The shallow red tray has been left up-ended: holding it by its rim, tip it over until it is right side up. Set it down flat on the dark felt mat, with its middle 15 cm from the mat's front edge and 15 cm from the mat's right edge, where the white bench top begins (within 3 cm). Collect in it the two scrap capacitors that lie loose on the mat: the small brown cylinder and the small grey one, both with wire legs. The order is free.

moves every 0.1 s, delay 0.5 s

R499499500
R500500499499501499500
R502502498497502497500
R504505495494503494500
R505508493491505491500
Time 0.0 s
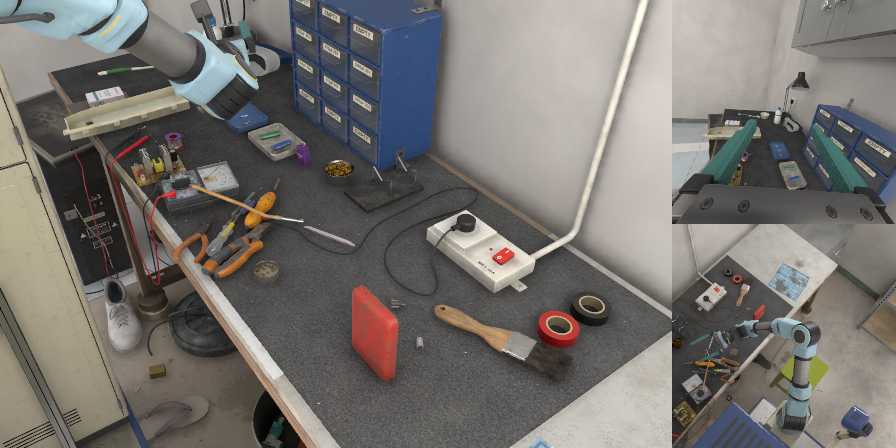C539 R449601505478507597597488522080e419540388

R506510491489507489500
R508510491488508488500
R509511490487507488500
R509511489487507488497
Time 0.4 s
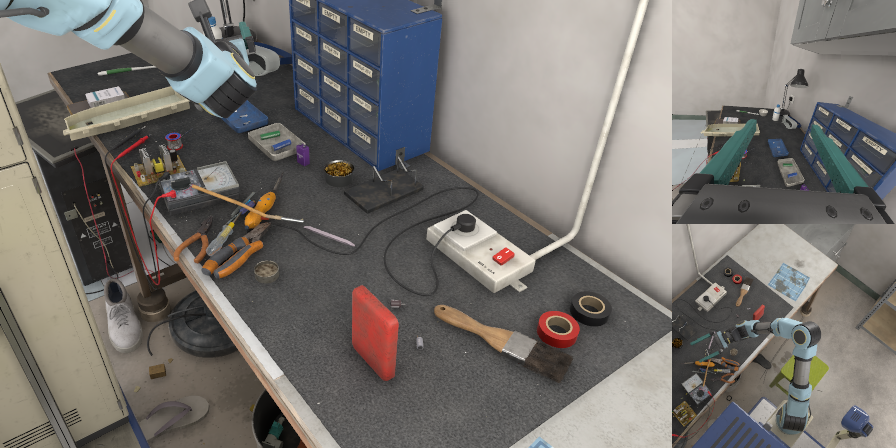C539 R450603504481512597597484520080e417537389

R508511489487507489500
R508511488486507489500
R509512487486506489500
R510512486485506489500
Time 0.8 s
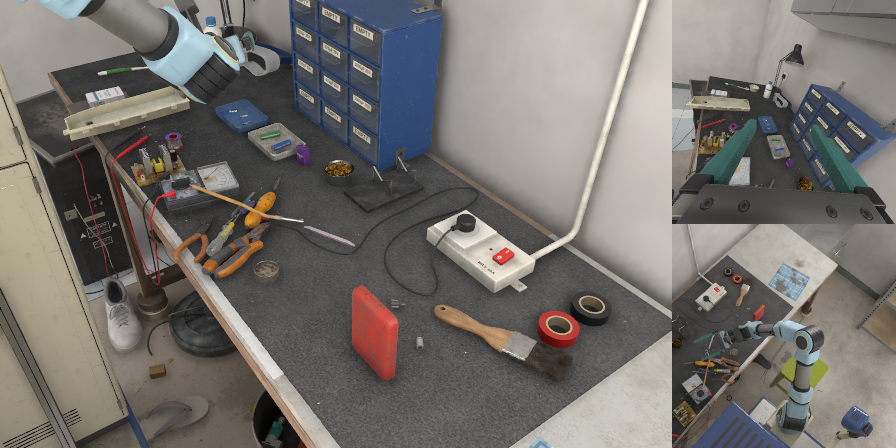C539 R453607500496531595595471514080e408529391

R510513486485506490500
R510513485485506491497
R511514484484505491500
R511514483483505491500
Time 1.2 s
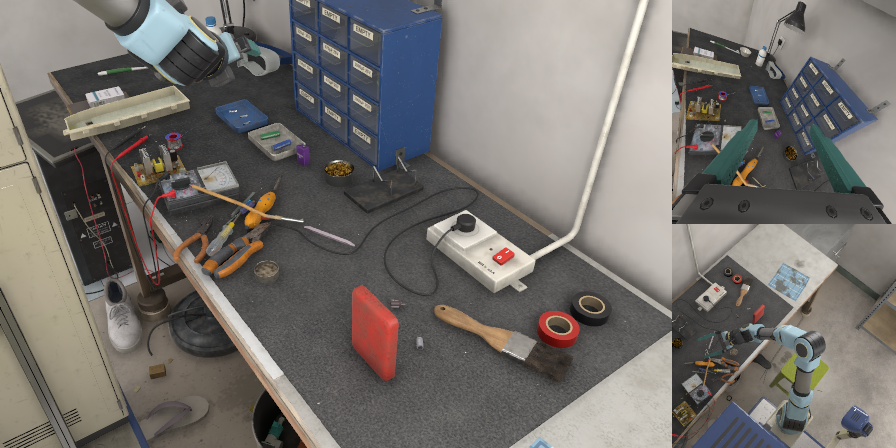C539 R457613495512549586589457512077e399522395

R512515481483505492500
R512516480484505492497
R513517479483504492500
R514518477483504493500
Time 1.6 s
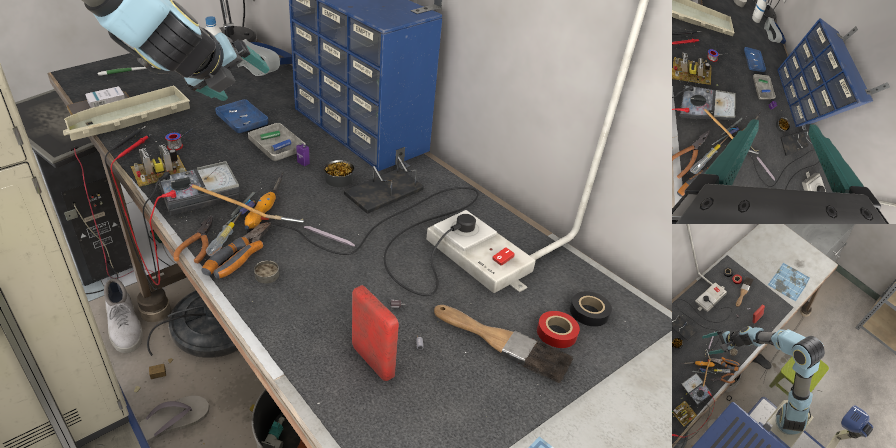C539 R462619488527564571583447516074e393517401

R515518476483504493500
R516520474482504493496
R516520473482503493500
R517520472483503492500
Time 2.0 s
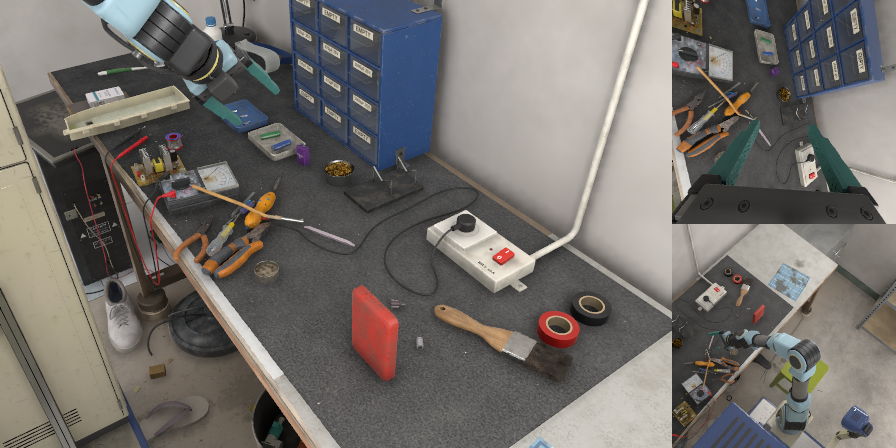C539 R468627479540576551578442524071e391515408

R517521471483504492500
R516522471482504493497
R516520473482504494500
R516520473482504495500e519515521
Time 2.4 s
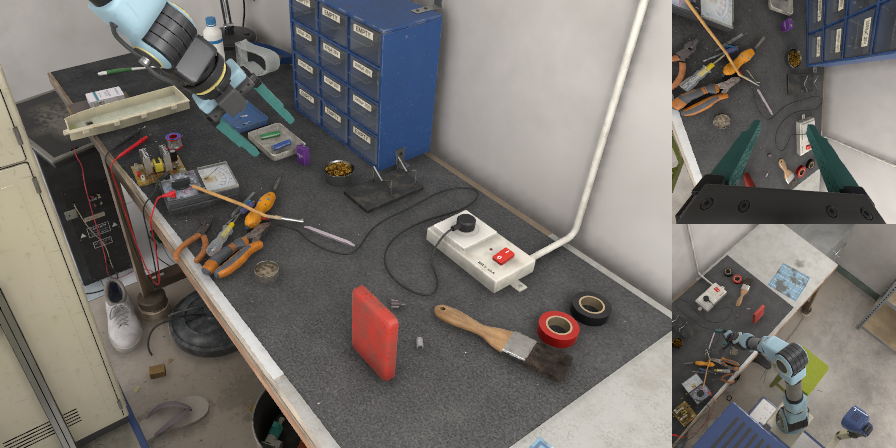C539 R475635469551581528573442536067e391516421

R515519473482504496500
R514518473481504497496
R513517474481504498500
R513517475482505499500
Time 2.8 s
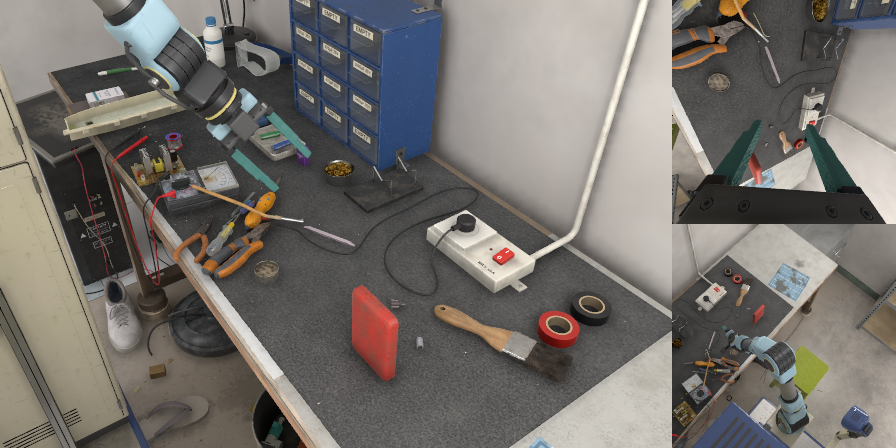C539 R483644456561579504569445547064e398521430

R512517475482505501500
R512517476482505503500
R512516476483506504500
R511516476483506505496
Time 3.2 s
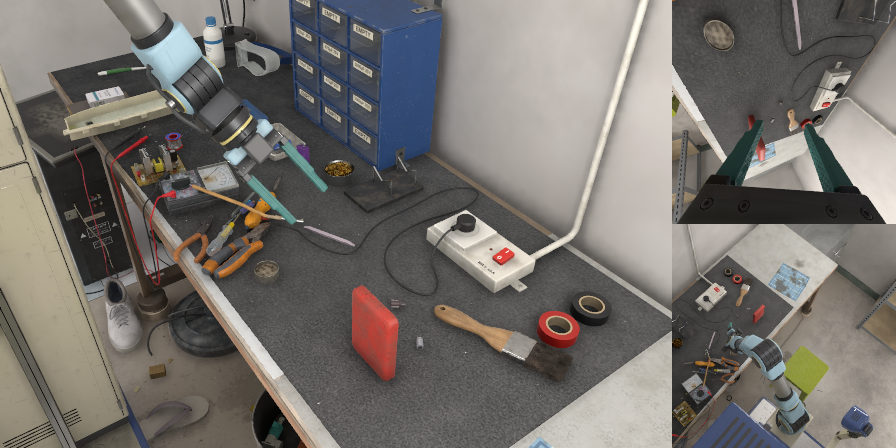C539 R490653445564574479569456557060e406529440

R510515477484506506500
R510514479485506507500
R508511482488505507500
R505508488492503505500
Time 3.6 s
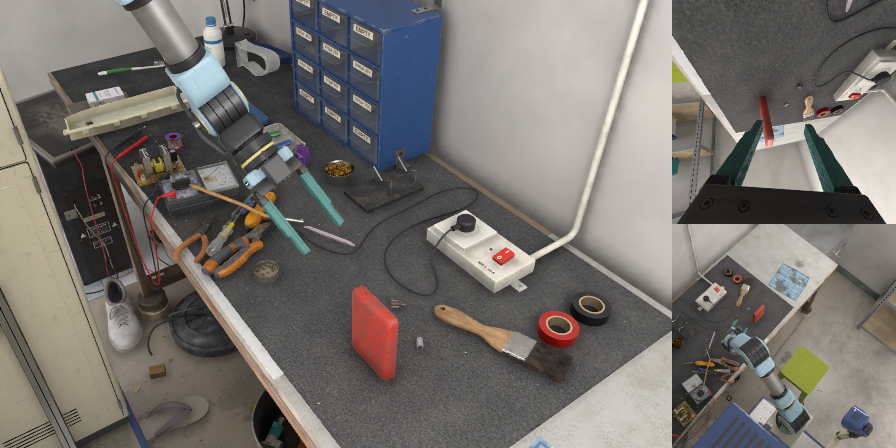C539 R496661434559567455575475561060e415540448

R502504494496501502500
R500501498
R500499499500500500500
R500499500
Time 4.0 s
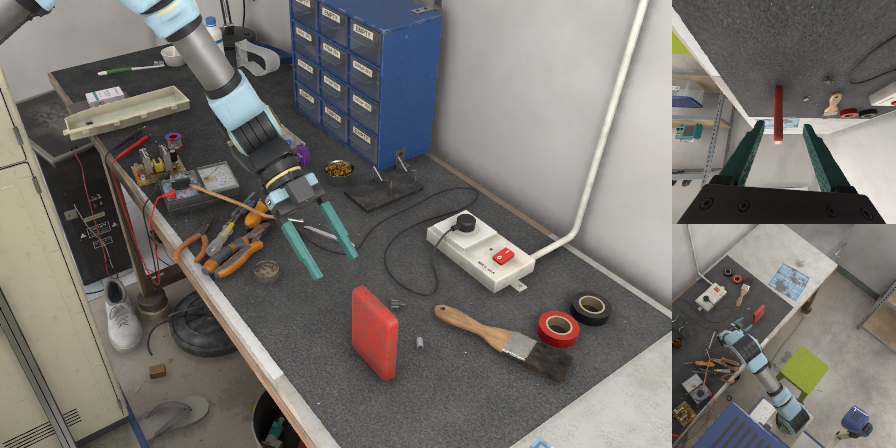C539 R500667425548560436582496557056e424552451

R500499500500500500497
R500500499
R501502496500500500494
R504505492
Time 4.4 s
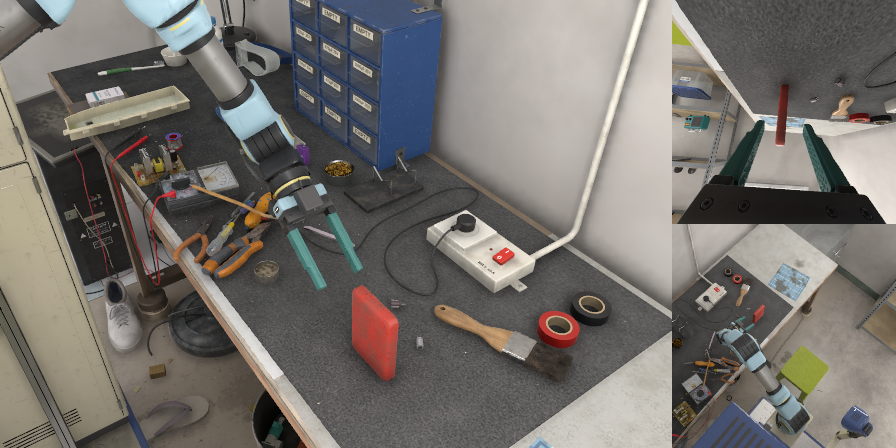C539 R501668423546559433583500556056e425555451

R507509488500499500493
R508512485
R508513484500499500494
R508512485
